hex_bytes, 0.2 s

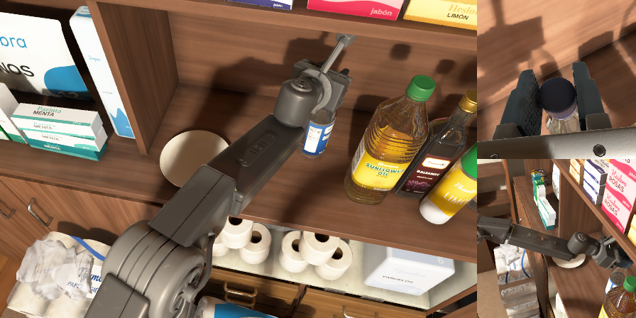R 184 470 531, 51 39 77, 84 0 -55, 31. Camera 705, 1 82 58, 100 -1 0

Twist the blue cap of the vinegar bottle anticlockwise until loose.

80C7FD7FB96380276CFF3
